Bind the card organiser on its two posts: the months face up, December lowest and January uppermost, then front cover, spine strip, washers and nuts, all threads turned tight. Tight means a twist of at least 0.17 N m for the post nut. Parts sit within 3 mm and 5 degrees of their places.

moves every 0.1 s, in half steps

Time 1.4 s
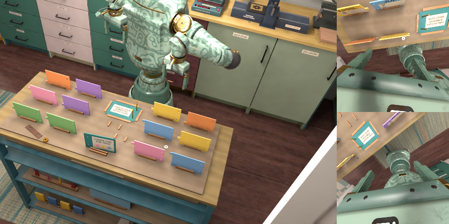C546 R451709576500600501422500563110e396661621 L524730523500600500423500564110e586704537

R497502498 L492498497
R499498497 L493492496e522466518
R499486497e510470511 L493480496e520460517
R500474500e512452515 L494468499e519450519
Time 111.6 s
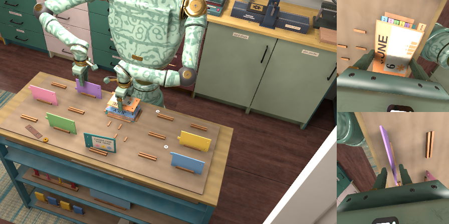C546 R411767553500600500469500405034e359697600 L465772526501600502532498595094e538716519

L502512501
L502512501
L500512500
hold
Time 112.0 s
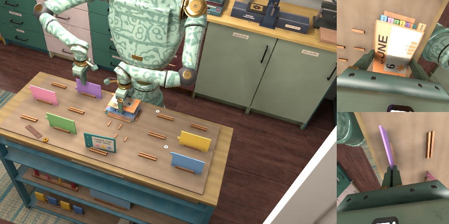C546 R411767553500600500469500405003e359697600 L465774526501600502532498595094e538717519

L500504500
hold
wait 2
L500508500
L500514500
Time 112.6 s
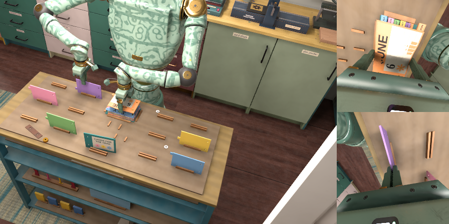C546 R411767553500600500469500405003e359697600 L465774526501600502532498595094e538717520

L500522500
L502526501
L502524501
L500518500500500500516
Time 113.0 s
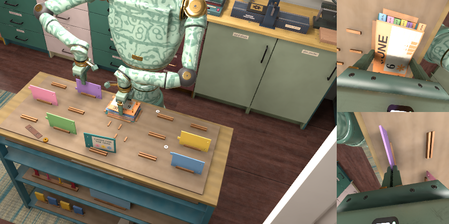C546 R411767553500600500469500405003e359697600 L465779526501600502532498595094e538719521

L500512500
hold
hold
hold
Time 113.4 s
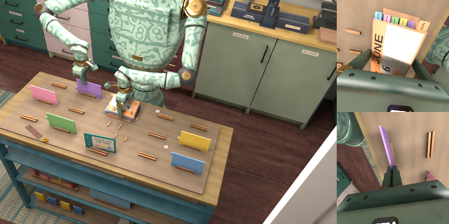C546 R411767553500600500469500405003e359697600 L465780526500600501532498595110e538720522

hold
hold
L500504500
R498498499 L500498500
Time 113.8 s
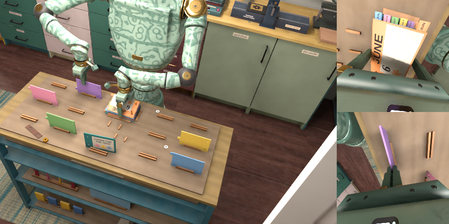C546 R411767553500600500469500405003e359697600 L465780526501600502532498595110e538720522

R498480499 L500482500e502496497
R500456500 L500464500
R502432501 L500454500
R502416497501502498500 L500450500
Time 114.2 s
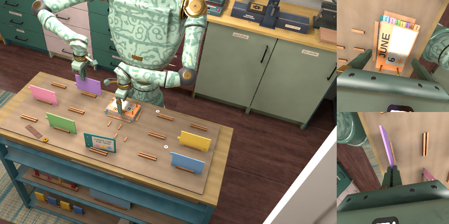C546 R411758553500600500469500405003e357693600 L465773525501600502532498595110e538717520

R510412487507506493500 L499456502500500500500
R524422477515514488500 L500468500499502502500
R540448459523524482500 L501476494493508503500
R555476442531532477500 L501476487484518507500
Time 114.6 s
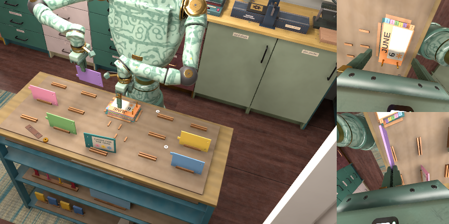C546 R416741548509599509460512409003e357686591 L465764525499600500535501594110e538713516

R568496429535538470500 L499462476470536514500
R575508422538542465500 L497444467460552522500
R579510419539546463500 L495430466457560532500
R580510418541546464500 L492424464455562538500
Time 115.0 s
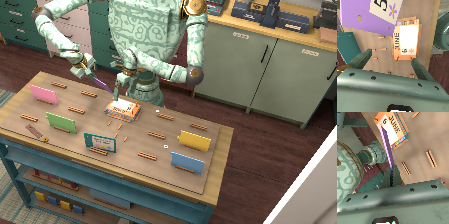C546 R431741531539587530443549434003e368690572 L465752519478595476562532572110e547711514

R572510422536542468500 L490434468461558539500
R562508430531536472500 L485450474471550539500
R543508449523528479500 L480478478483532527500
R529506469514520485500 L479506485492516514500
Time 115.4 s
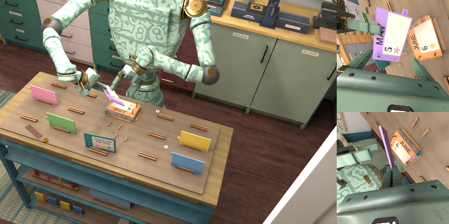C546 R445742516564567536442574465003e380695561 L462741513446578470569562537110e562709516

R512506484507510493500 L479518489
R503504495 L485518493501502503500
R500504500500502500500 L493512496
hold
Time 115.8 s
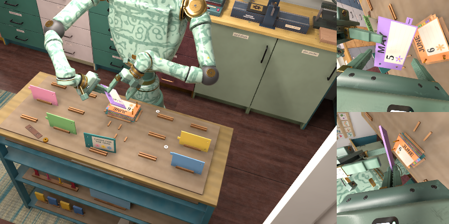C546 R446742513568564535443577471003e382696560 L458744511442577471569564534110e562711517

hold
hold
hold
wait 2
L492508502
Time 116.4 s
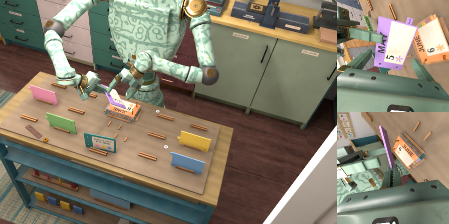C546 R446742514568564535443577471003e382696560 L458744511442577471568564534110e562711517

L483514501499500502500
L478518501
L478518501501502503500
L484516499
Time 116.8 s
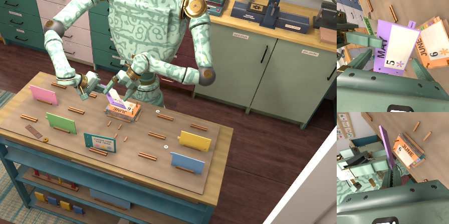C546 R446742514568564535443577471003e382696560 L454747511441576472568565534110e558713517

L492510497
hold
L499502502
L499502502500500500484
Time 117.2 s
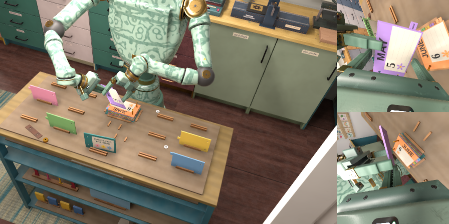C546 R446742514568564535443577471003e382696560 L453748511441576472568565534110e558713517

hold
hold
R502502501
hold
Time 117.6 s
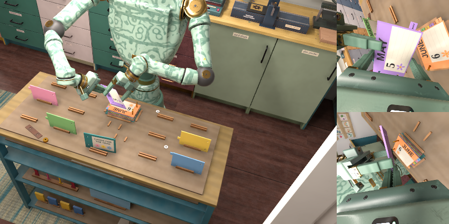C546 R446742514568564535443577471003e382696560 L453748511441576472568565534095e557713517

hold
hold
hold
R502502501500500500521
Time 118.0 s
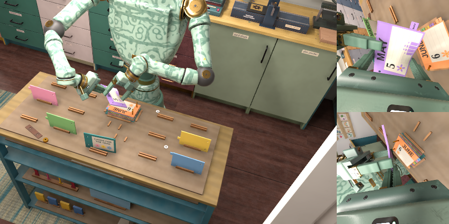C546 R446742514568564535443577471003e382696560 L453748511441576472568565534094e557713517

hold
hold
hold
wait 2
R489492495
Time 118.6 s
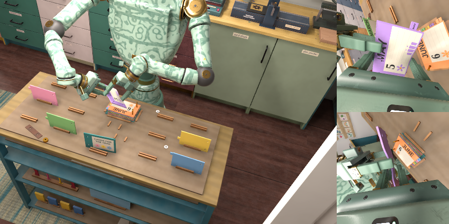C546 R446742514568564535443577471024e382696560 L453748511441576472568565534094e557713517

R478482491
R465474488498496503500
R457474490494492506500
R457488504485484512500 L502508504504494498500
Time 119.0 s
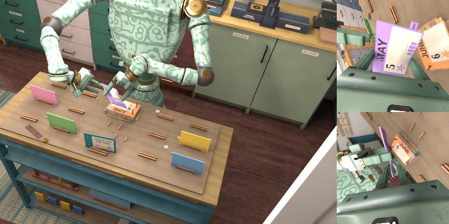C546 R438736511565567535442574466024e380692560 L453748511441576472568565535094e557713517

R460504522477476518540 L505514510510486492500
R454516535470468526540 L508522517517476485500
R450520542464460532540 L513532525524468477500
R446524544459456536540 L515540533531460472500
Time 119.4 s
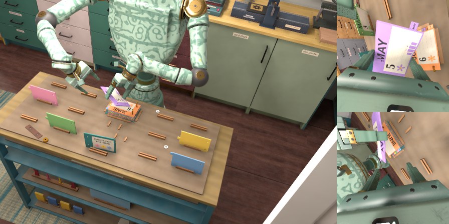C546 R428740519539587529442548434087e373689565 L455754515458587474566549557094e551715518

R444524545459454536537 L517544537536452468500
R445520543460456534500 L518548539536450466500
R450518539463460533500 L515548540536452466500
R461516532469466528500 L514544537533456469500
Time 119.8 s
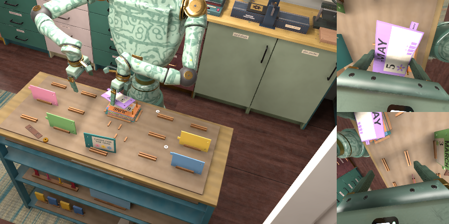C546 R416744528509599508460511409110e365688576 L458764523488599490547514587094e538718520

R472512522477474521500 L513540532528462475500
R483508513487484513500 L509532520519474484500
R491504506494492506500 L504522512513484491500
L503514507
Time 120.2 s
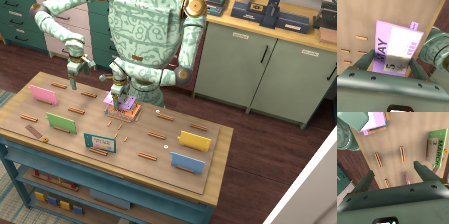C546 R413745531500600499470499405110e362689582 L460770527500600503531497595094e533718521

L501508503501500498500
hold
L500502500500500500500
hold
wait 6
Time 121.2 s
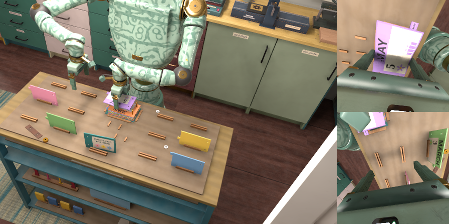C546 R413745531500600500469500405110e362689582 L460770527501600503531497595094e532718521

L508504498
L515504495
L520506494
L523506493497500501500
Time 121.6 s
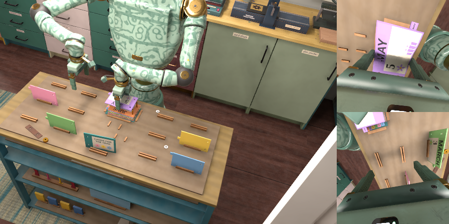C546 R413745531500600500469500405110e362689582 L463771527501600503532497595094e535718521

L518506494
L508506498500500500500
L503510499
L500514500
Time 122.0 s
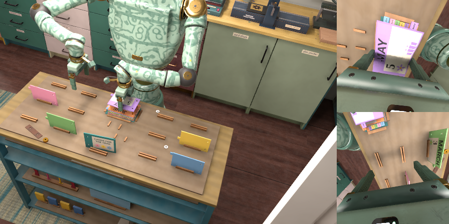C546 R413745531500600500469500405110e362689582 L465772526500600502532498595094e538719521

L500514500
L502510501
L502506501
hold
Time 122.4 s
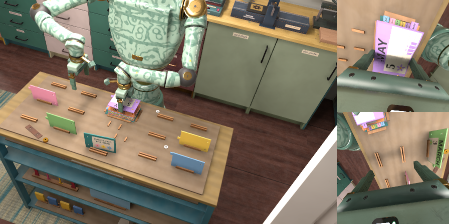C546 R413745531500600500469500405110e362689582 L465774526501600502532498595094e538720522

hold
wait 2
L500508500
L500514500
L499520502
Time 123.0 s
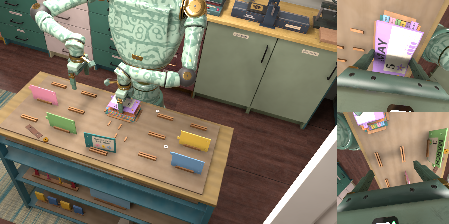C546 R413745531500600500469500405110e362689582 L465775526501600502532498595094e538720522

L500524500
L500522500
L502516501500500500516
hold
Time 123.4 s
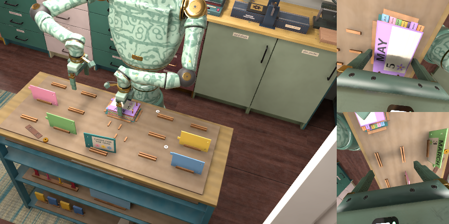C546 R413745531500600500469500405110e362689582 L465779526501600502532498595109e538722524

hold
hold
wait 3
L499498502
L499492502
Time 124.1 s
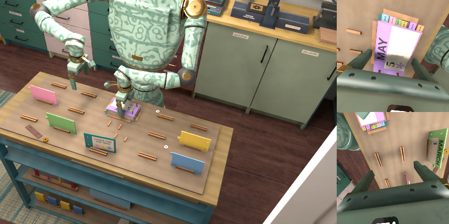C546 R413745531500600500469500405110e362689582 L465779526501600502532498595110e538722524

L500478500
L500462500
L500440500
L501426498e497466470
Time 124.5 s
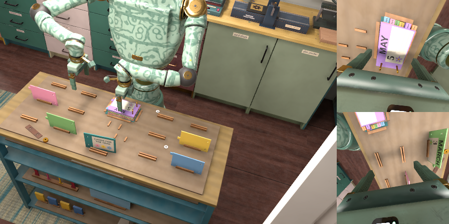C546 R413745531500600500469500405110e362689582 L465768526500600502531498595110e538718520

Re502504501 L511426493
L526440485
L546464472500500500500
L566488459
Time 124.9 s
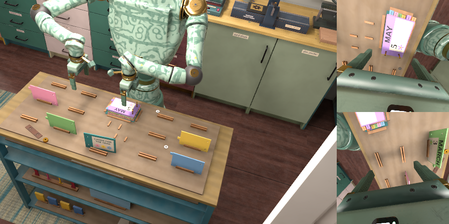C546 R413745531500600500469500405110e362690582 L473757521500600501532499595110e543711514

L588498446
L603502437e602488507
L615502428e610486517
L626502423498500499460e613476523
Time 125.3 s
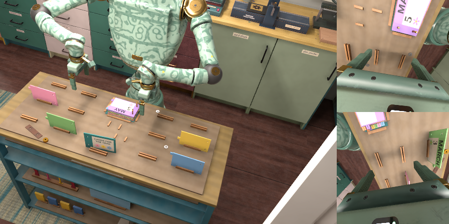C546 R413745531500600500469500405110e362690582 L496757506500600502532498595110e565708516

L630502421498500499460e607470529
L631502419498500499460
L626502423498500499462
L620500424
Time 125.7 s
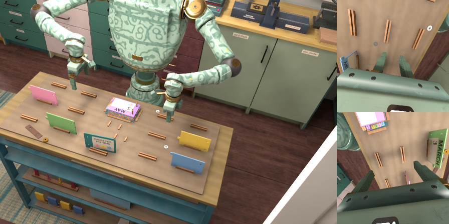C546 R413745531500600500469500405110e362690582 L524757489500600501532499595036e586701523

L608500433
L595502442497498501500
L574502454
L554502466
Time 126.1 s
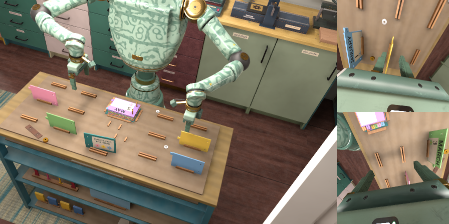C546 R413745531500600500469500405110e362690582 L543757476500600500531500595036e595696527

L533502481
L517502492
hold
L501502498
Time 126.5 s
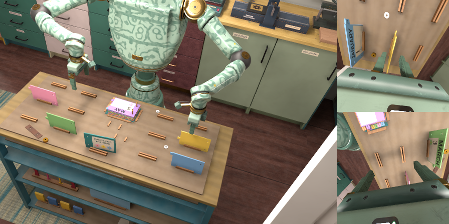C546 R413745531500600500469500405110e362690582 L547757474500600500531500595036e596695528

L500502500
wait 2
L497514501
L497526501500502500500
L496538500
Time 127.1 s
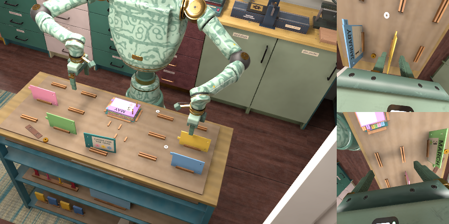C546 R413745531500600500469500405110e362690582 L546759474500600500531500595036e595696528

L496544500
L497538501
L500524500500500500464
L500512500
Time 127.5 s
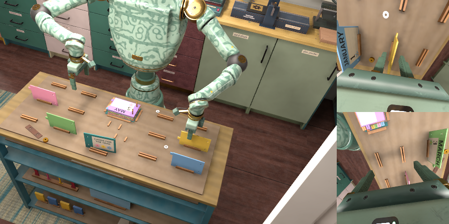C546 R413745531500600500469500405110e362690582 L546766474500600500532500595035e593700528

hold
hold
hold
hold
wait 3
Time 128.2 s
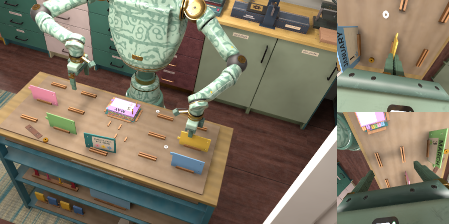C546 R413745531500600500469500405110e362690582 L546767474500600500532500595003e593700528

L499492502
L499476502
L500448500
L497424501
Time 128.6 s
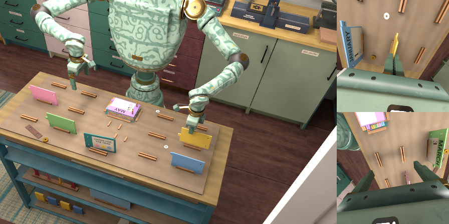C546 R413745531500600500469500405110e362690582 L546759474500600500531500595003e595697528

L492412505504498500500
R502502501 L478412510509494501500
R511502497494500501500 L453430518515488502500
R523500493488498504500 L428452526522482502500
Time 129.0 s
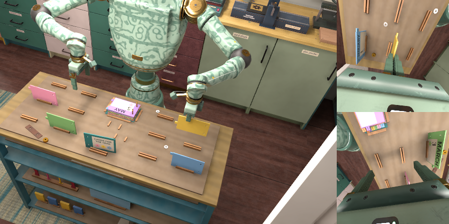C546 R414745531500600498469498405110e362690582 L540743476499600506527495596003e594690523

R547496485477490507500 L403480534531474503500
R577492475464480508500 L383500540538470503500
R603488467453466508500 L366510544543466503500
R620484466446452507500 L355510547545462504500
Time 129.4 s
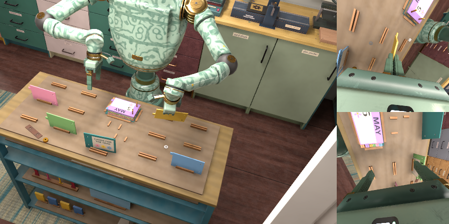C546 R433742524497595468490467406110e368695575 L512741486492593536502464593003e577691512

R627482466445442501500 L349508550545462504500e397522469
R625482470451438495500 L349508550543462506500
R607488475462442493500 L358508546542462505500
R584496479474448493500 L372506538539466505500
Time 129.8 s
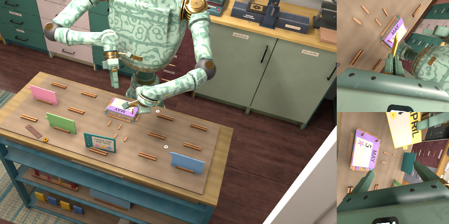C546 R458739518520579442526439425110e378705570 L480742496477577560480436574003e554695506

R555510480486462496500 L391506531532472506500
R531522481497478498500 L414506524526476504500
R518526483 L444504517517484503500
R510524485 L469504509509490501500
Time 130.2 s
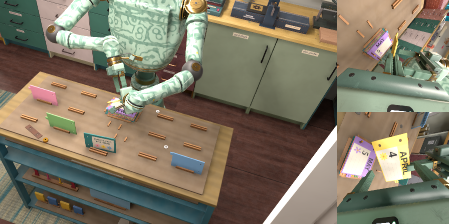C546 R465743514529577443535436432110e380706569 L464742501467565568471424558003e541699507

R505516492 L486504503
R502508497
hold
hold
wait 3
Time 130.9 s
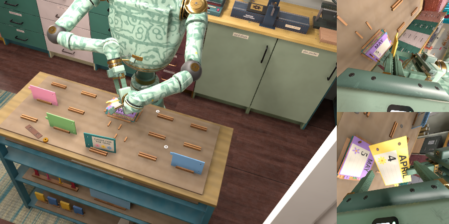C546 R465744513529577443535436432110e381707569 L463742501466565568470424557003e540700507

R505508496500498500500
R510514492
R512518489501498498500
R512520489
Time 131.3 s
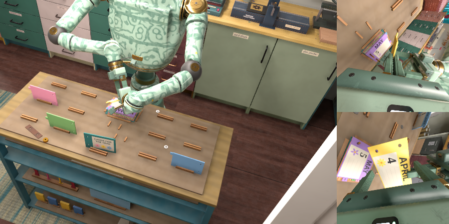C546 R467746511531577444535436432110e383708568 L463742501466565568470424558003e540700507

R508516491
R506510494
hold
R500504500
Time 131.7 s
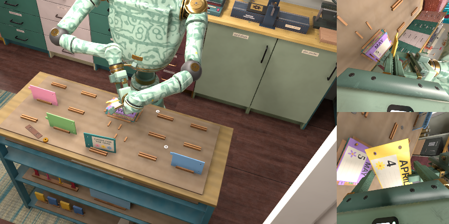C546 R468748510531577444535436432110e384709567 L463742501466565568470424558003e540700507

R499504502500500500484
hold
hold
hold
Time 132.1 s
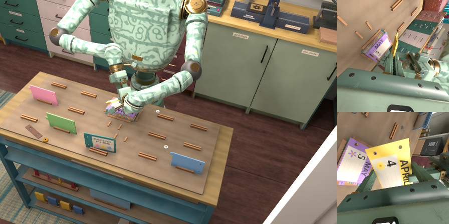C546 R468749510531577444535436432095e384709567 L463742501466565568470424557003e540700507

hold
hold
hold
hold
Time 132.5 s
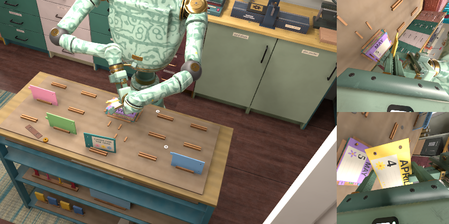C546 R468749510531577444535436432095e384709567 L463742501466565568470424557003e540700507

L500502500500500500521
hold
hold
hold
